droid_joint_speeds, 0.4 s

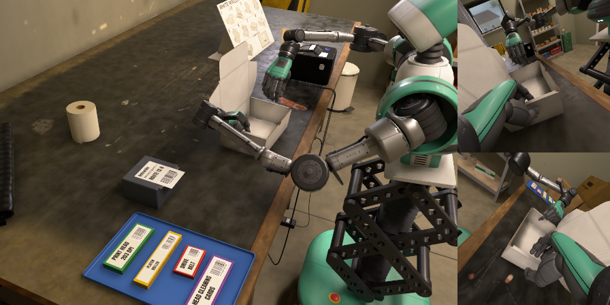R joints 85 54 -73 106 107 -63 -37, 472 -91 106, 1 7 -100, 13 99 7, 31, tips 15 24 124, 20 70 125, 5 70 125, -12 71 121, -27 72 109. L joints 59 30 -30 67 101 -104 -60, 504 161 63, -33 -25 -91, 2 96 -27, 0, tips 14 -42 122, 16 -60 125, 6 -45 62, -11 -43 54, -22 -42 51. Torso joints 224. Base. Camera 205 1149 748, 27 -76 -59, -93 -37 5

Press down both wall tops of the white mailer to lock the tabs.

[-0.02, 0.03, 0.01, 0.02, 0.00, 0.00, -0.02, 0.67, 0.000, 0.000, 0.000, 0.000, 0.000, 0.000, 0.000, 0.000, 0.000, 0.000, 0.000, 0.000, 0.000, 0.000, 0.000, 0.02, 0.02, -0.02, 0.08, -0.05, 0.01, 0.07, 1.00, 0.003, -0.005, -0.003, 0.000, 0.000, 0.000, 0.000, 0.000, 0.000, 0.000, 0.000, 0.000, 0.000, 0.000, 0.000, 0.000, 0.000, 0.000, 0.000]
